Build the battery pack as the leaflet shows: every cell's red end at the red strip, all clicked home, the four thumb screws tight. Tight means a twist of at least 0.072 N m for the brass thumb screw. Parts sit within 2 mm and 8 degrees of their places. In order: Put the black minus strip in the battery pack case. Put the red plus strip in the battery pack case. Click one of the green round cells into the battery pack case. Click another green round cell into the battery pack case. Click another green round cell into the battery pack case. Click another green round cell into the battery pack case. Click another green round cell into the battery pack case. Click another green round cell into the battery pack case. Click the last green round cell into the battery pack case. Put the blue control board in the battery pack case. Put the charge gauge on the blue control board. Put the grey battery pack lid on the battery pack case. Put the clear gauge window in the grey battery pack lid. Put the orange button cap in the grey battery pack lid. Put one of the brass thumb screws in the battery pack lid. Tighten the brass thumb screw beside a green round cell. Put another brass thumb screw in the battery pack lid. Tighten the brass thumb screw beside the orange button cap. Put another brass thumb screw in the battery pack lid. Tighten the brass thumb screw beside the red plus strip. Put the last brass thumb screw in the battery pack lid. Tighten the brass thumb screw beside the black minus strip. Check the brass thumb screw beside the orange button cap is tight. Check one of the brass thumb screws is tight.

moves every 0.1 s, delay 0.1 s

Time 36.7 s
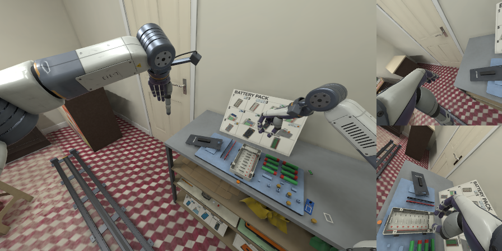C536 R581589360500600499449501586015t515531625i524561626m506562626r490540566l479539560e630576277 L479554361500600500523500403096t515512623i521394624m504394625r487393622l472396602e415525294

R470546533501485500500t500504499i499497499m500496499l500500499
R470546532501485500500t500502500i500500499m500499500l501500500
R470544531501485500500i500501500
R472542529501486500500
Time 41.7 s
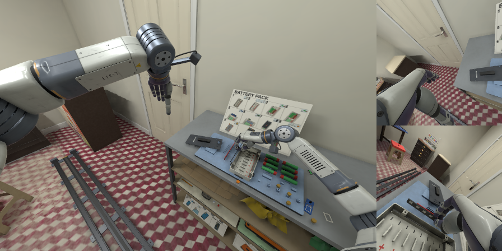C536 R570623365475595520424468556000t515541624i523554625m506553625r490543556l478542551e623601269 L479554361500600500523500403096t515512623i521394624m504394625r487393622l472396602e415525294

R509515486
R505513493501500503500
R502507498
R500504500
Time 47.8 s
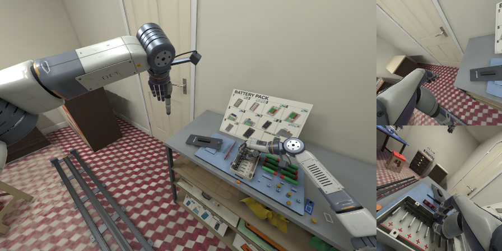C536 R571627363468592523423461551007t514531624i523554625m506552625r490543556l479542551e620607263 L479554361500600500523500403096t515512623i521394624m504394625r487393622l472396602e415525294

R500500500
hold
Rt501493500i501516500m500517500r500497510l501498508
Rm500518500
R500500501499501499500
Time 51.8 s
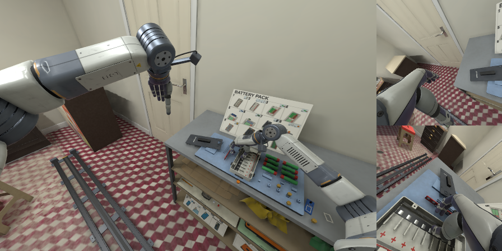C536 R568630366501600500420500560031t515524624i524570625m506570625r490540566l479540559e620597280 L479554361500600500523500403096t515512623i521394624m504394625r487393622l472396602e415525294

R502490499
R501491500
R500493500
hold
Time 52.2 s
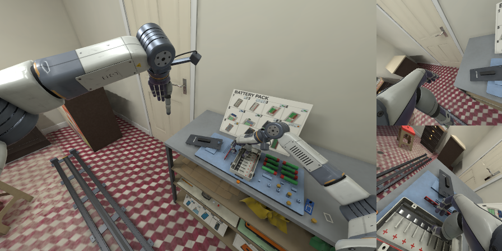C536 R568627365500600501420500560031t515524624i524570625m506570625r490540566l479540559e621596280 L479554361500600500523500403096t515512623i521394624m504394625r487393622l472396602e415525294

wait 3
R500500500
hold
hold
R501500499
R502501498
R503505498
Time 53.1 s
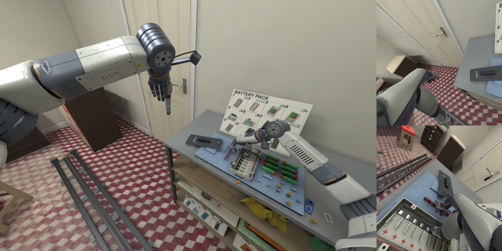C536 R568626365500600500420500560031t515524624i524570625m506570625r490540566l479540559e621595280 L479554361500600500523500403096t515512623i521394624m504394625r487393622l472396602e415525294

R502510498
R500511500
R498509502
R497505503
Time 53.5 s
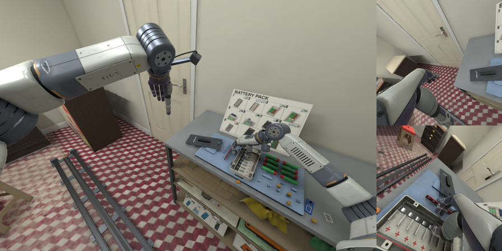C536 R569630365500600500420500560031t515524624i524570625m506570625r490540566l479540559e621597279 L479554361500600500523500403096t515512623i521394624m504394625r487393622l472396602e415525294

R497503503
R496501502
R496500502
R497500502
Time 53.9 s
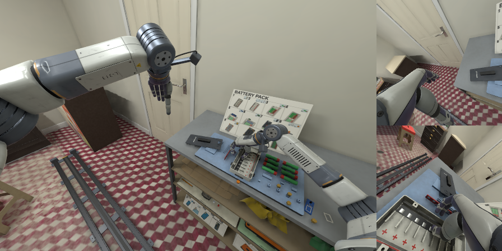C536 R567631366500600500420500560031t515524624i524570625m506570625r490540566l479540559e620597280 L479554361500600500523500403096t515512623i521394624m504394625r487393622l472396602e415525294

R498500502
hold
hold
hold
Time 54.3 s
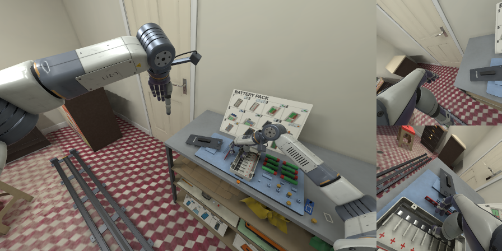C536 R567631366500600500420500560031t515524624i524570625m506570625r490540566l479540559e619598281 L479554361500600500523500403096t515512623i521394624m504394625r487393622l472396602e415525294

R501499499
R502498498
R504497497
R503494498
R503491498
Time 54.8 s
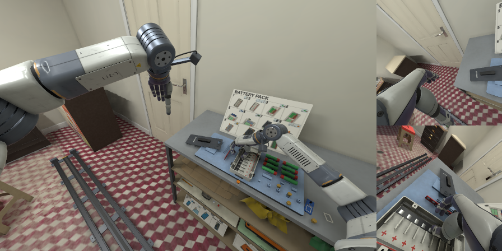C536 R568629366500600500420500560031t515524624i524570625m506570625r490540566l479540559e620597280 L479554361500600500523500403096t515512623i521394624m504394625r487393622l472396602e415525294

R501490499
R501492499
R500495500
R501497500
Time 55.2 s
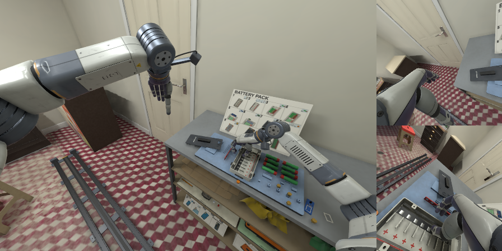C536 R568626365500600501420500560031t515524624i524570625m506570625r490540566l479540559e621595280 L479554361500600500523500403096t515512623i521394624m504394625r487393622l472396602e415525294

hold
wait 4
R500501499
R501502499500500501500
R502506498
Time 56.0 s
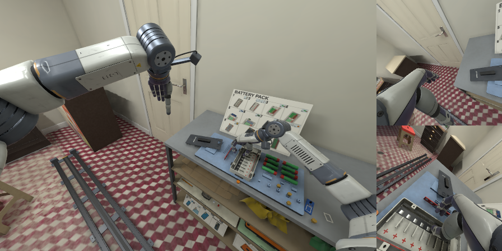C536 R568626365500600500420500560031t515524624i524570625m506570625r490540566l479540559e621595280 L479554361500600500523500403096t515512623i521394624m504394625r487393622l472396602e415525294

R502510499
R500511500
R498509502
R497505503
